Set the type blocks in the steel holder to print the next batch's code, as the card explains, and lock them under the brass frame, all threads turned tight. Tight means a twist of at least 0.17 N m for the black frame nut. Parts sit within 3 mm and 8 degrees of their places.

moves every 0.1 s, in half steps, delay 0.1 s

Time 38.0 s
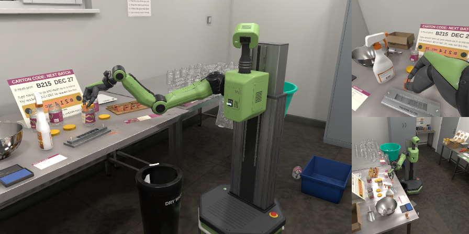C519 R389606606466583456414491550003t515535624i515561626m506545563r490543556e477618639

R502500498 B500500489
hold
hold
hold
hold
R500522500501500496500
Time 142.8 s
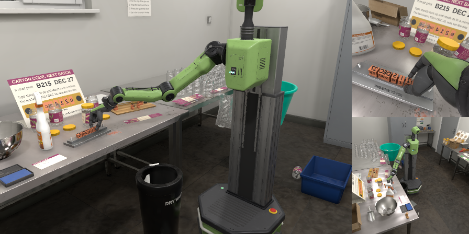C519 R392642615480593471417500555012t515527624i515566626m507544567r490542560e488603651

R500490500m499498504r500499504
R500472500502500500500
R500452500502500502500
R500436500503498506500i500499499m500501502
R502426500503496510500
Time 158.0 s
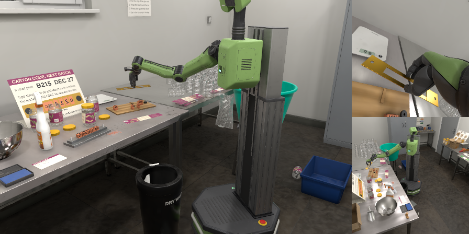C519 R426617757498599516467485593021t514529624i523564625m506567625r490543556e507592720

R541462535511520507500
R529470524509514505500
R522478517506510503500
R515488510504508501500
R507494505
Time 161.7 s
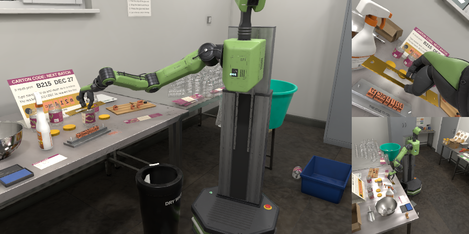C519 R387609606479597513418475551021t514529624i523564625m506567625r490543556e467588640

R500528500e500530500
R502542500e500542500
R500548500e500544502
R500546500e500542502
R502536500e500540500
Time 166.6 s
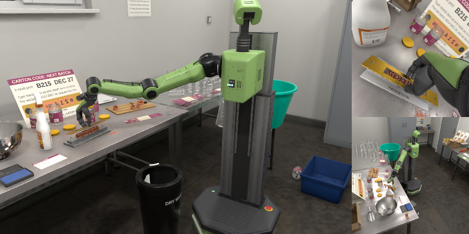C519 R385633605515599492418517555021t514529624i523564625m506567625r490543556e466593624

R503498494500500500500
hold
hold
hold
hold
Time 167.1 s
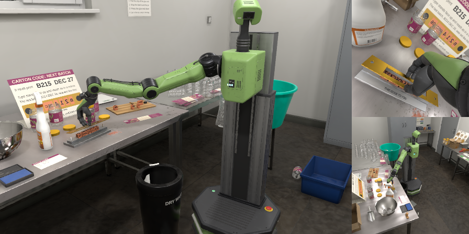C519 R385633605515599492418517555021t514529624i523564625m506567625r490543556e466593626

hold
R498502500498500498500
R496508499498500496500
R498510498498500496500
R498508498
R498508500
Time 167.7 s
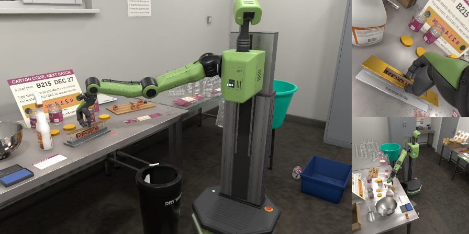C519 R385635605517598491419519555021t514529624i523564625m506567625r490543556e466591625

R500508500
R500506500500500500500
hold
hold
hold
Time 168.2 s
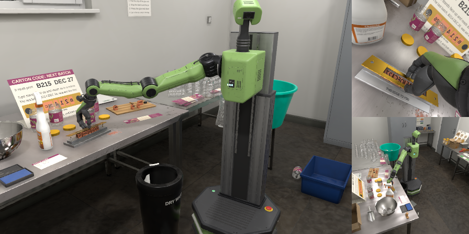C519 R385637605517598490419519555021t514529624i523564625m506567625r490543556e466591625

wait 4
R502502502
R502504502
R502504500
R502502500
R502500500
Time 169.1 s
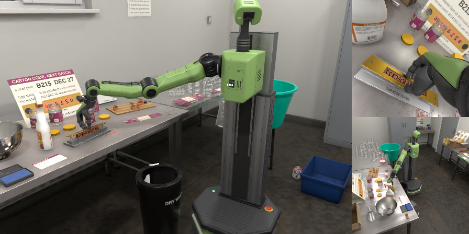C519 R385638605517598491419519555021t514529624i523564625m506567625r490543556e466591625

R504500498
R504498498502500500500
R506498497
R506498497502500502500
hold
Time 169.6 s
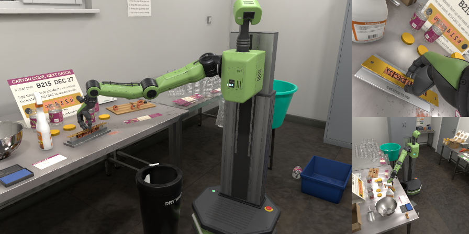C519 R386638605517598492419519555021t514529624i523564625m506567625r490543556e466592625

R504500498
R502500498
R502502498
R500502500
hold
R498504500
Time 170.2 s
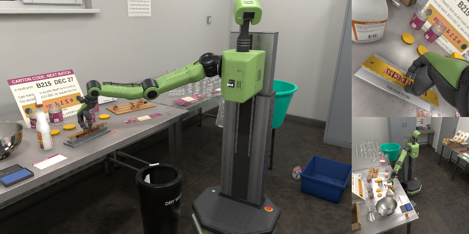C519 R386638605516598492419518555021t514530624i524565625m506567625r490543556e466593625

R498504500500500498500
R498504500
R496504501
R496504501500500500500
R498506500
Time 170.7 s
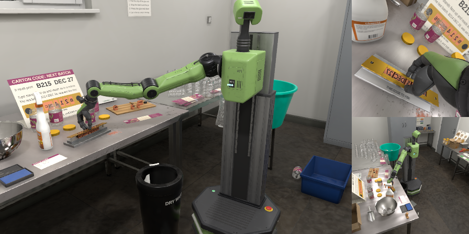C519 R385638605517598491419519555021t514529624i523564625m506567625r490543556e466592625

hold
R500500500
R500498500
hold
hold
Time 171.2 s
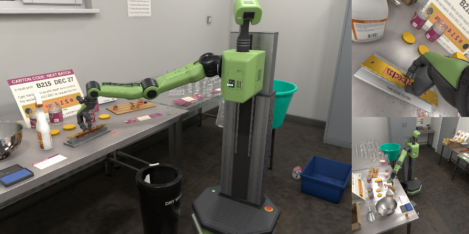C519 R385639605517598491419519555021t514529624i524564625m506567625r490543556e466592625

R500502500
R500504500
R500506500
R500506500
R502506500
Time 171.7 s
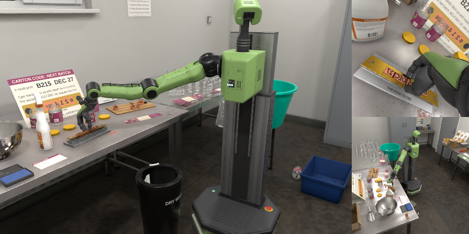C519 R385641605517598491419519555021t514529624i524564625m506567625r490543556e466593625

R502504500
R500502500
hold
hold
hold
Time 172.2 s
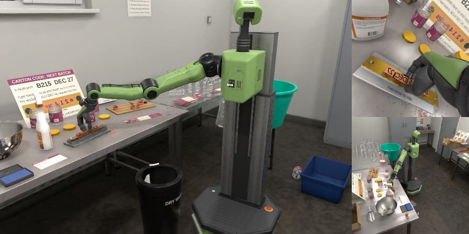C519 R385642605517598491419519555021t515529624i524564625m506567625r490543556e466593624

hold
hold
hold
hold
hold
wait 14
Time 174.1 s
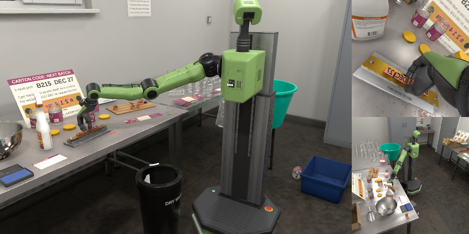C519 R385642605517598491419519555021t515529624i524564625m506567625r490543556e466593624

hold
hold
hold
hold
hold
hold
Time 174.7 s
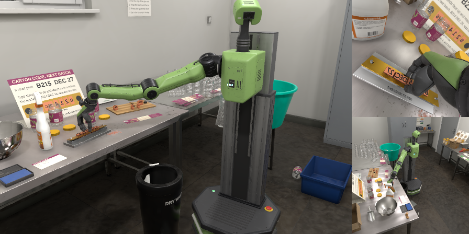C519 R385642605517598491419519555021t515529624i524564625m506567625r490543556e466593624

Ri499495499m500492497
Rt501507498i499499500m500496499r500499502
Rt501496500i500506501m500504500r500499505
R500500500t500490501i500511501m500508500r500498509
Rt500488501m500509500r500498508
Rm500505500r500499505
Rt500497500
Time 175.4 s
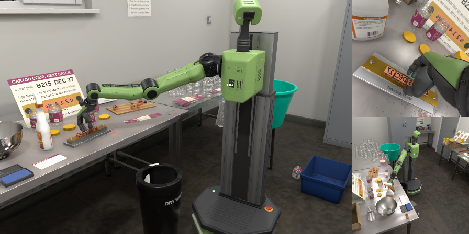C519 R385642605517598491419519555037t515521625i523574626m506574625r490540564e466593624

hold
R500496500
R500482500
R502464500
R506452501502502502500
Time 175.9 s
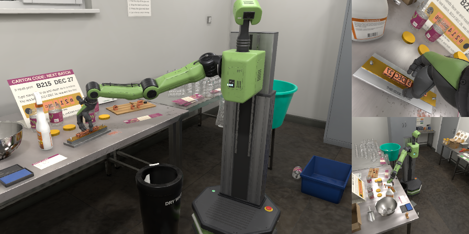C519 R385639605517598491419519555042t515518624i523575626m506576625r490540566e466593625

R513448504503504506500
R519452508505506509500
R523458509508508513500
R528466511508506515500
R527470509506504515500
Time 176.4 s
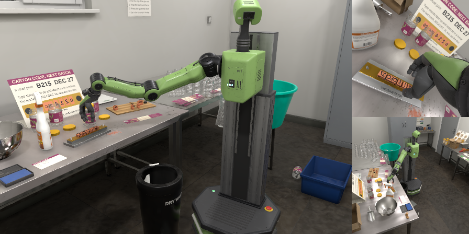C519 R389627607508600495420509560042t515518624i523575626m506576625r490540566e467597630

R523476507506502513500
R517480506503502512500
R513484504501502510500
R510488503501502508500
hold
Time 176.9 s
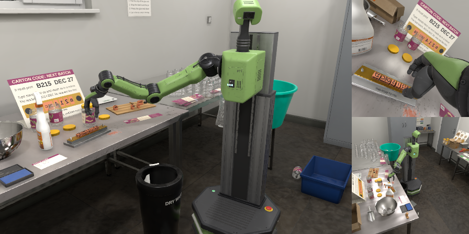C519 R393621609495600499421497562042t515518624i523575626m506576625r490540566e469602637

R502498500
hold
hold
B500500499
B497500492
B492500480
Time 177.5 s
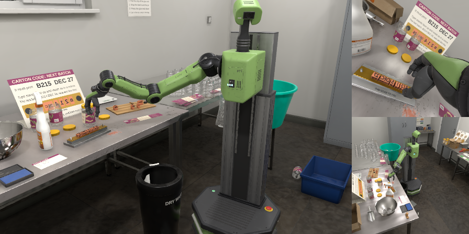C519 R394621609495600499422497562042t515518624i523575626m506576625r490540566e469603638

R501498504 B486500466
B481501453
R501498506500500500500 B477501442
B474502434
B472502428
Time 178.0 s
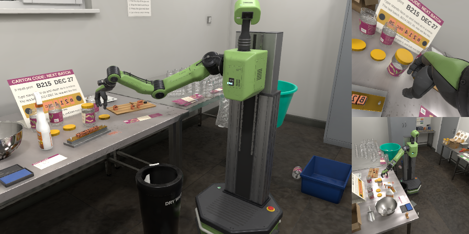C519 R398621649495600500433496574042t515518624i523575626m506576625r490540566e475602661

B470502425
B470502424
R502498500 B470502425
B472502429
B474502435
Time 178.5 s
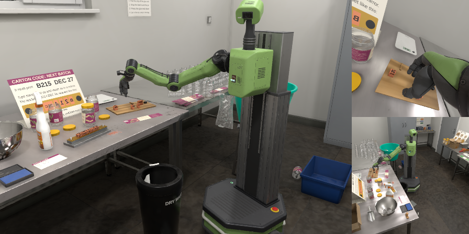C519 R420621714495600502456496590042t515518624i523575626m506576625r490540566e497602704

B478502444
R499500496 B482501456
B487501469
B492501481
hold
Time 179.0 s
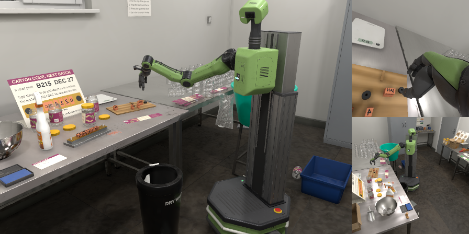C519 R442621750495600502472497596042t515518624i523575626m506576625r490540566e519602729

R499502496
hold
hold
hold
R500498502
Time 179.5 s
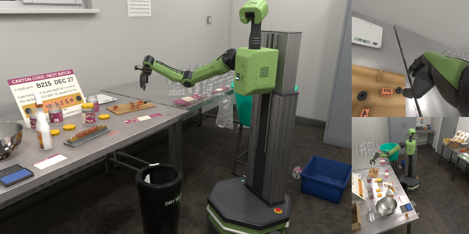C519 R443621750495600502472497596042t515518624i523575626m506576625r490540566e521603731

hold
hold
hold
R500516500500500498500t500505500i500495500m500495500 B500500500
R500532500499500496500
R498538500497500494500m500495500
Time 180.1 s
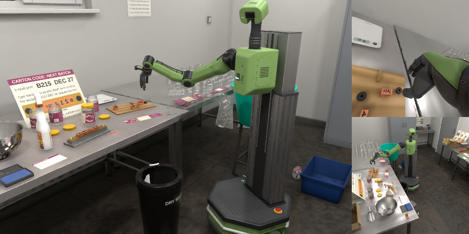C519 R443622750496600502472497596040t515519625i523574626m506574625r490540566e521603731

R498534500497500494500t500505499i500497499m500498499r500500499
R500528500t500501500i500499500m500499500r499500500
R502522500500500498500r500500501
R500512500500500498500r500500501
hold
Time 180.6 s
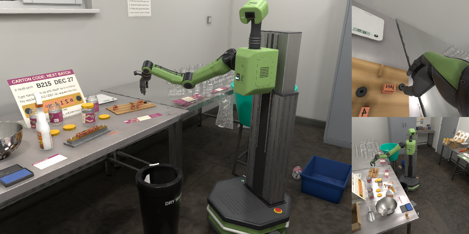C519 R443630751500600501472499596030t515524624i523570626m506570625r490540566e521605729

hold
hold
R507518509500506500500
R512538517500512500500
R510550515500512500500
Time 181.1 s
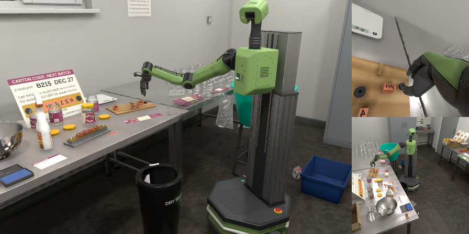C519 R443633752500600501475500597031t515524624i523570626m506570625r490540567e521605729

R507552507
R502544502
R502534500
R500524500
R500518500
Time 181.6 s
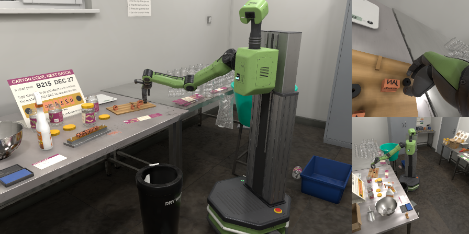C519 R445645753500600500479500598031t515524624i523570626m506570625r490540567e524609729

R500510500
hold
hold
Rt500505500i500494500m500496500
Rm500495500
Rt500505500i500493500m500495500
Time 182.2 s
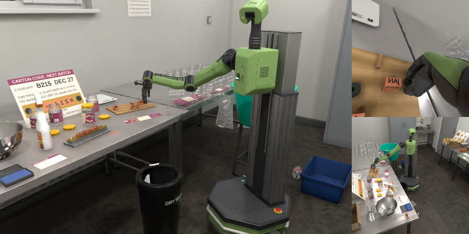C519 R444647753500600500479500598026t515526625i523567626m506568625r490540567e524610729

Rt500505500i500493500m500495500
Rt500505500i500495500m500495500
Rt500500499i500499499m500495500
Rt501506498i500495498m500499499r500500499
Rt501513496i499492497m500497497r500500497
